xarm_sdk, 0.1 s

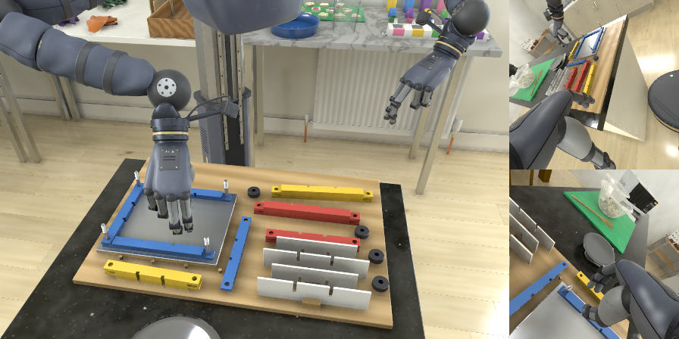R 425 -390 115, 0 -1 -100, 84 -54 1, 28, tips 15 25 125, 24 68 125, 6 68 125, -10 40 66, -21 39 60. L 440 180 147, 0 0 -100, 5 100 0, 96, tips 15 12 123, 24 -105 124, 6 -106 125, -10 -40 67, -21 -39 60. Base. Camera 930 -574 635, -65 43 -62, 56 83 -2
right.set_servo_cartesian([425.2, -390.4, 114.6, 179.6, 0.4, 57.5])
right.set_gripper_position(244)
right.move_thumb(14.9, 25.4, 124.6)
right.move_index(23.7, 67.7, 125.3)
right.move_middle(6.2, 68.2, 125.2)
right.move_ring(-9.8, 40.2, 65.7)
right.move_little(-21.4, 38.9, 59.5)
left.set_servo_cartesian([439.5, 180.2, 146.5, 179.9, -0.1, 176.9])
left.set_gripper_position(850)
left.move_thumb(15.1, 12.3, 123.0)
left.move_index(24.0, -105.5, 124.3)
left.move_middle(6.0, -106.2, 125.3)
left.move_ring(-10.4, -40.0, 66.6)
left.move_little(-21.2, -38.6, 60.1)
base.move(0.0, 0.0, 0.0)

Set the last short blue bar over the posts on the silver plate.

right.set_servo_cartesian([439.3, -368.2, 115.5, 179.4, 0.0, 80.5])
right.set_gripper_position(245)
right.move_thumb(14.8, 25.1, 124.6)
right.move_index(23.7, 67.5, 125.4)
right.move_little(-21.2, 38.9, 59.5)
left.set_servo_cartesian([439.7, 180.1, 146.5, 179.9, -0.1, 176.9])
left.move_thumb(15.1, 12.0, 123.1)
left.move_index(23.6, -105.6, 124.3)
left.move_middle(5.5, -106.2, 125.3)
left.move_ring(-10.4, -40.0, 66.8)
left.move_little(-20.8, -38.6, 59.9)
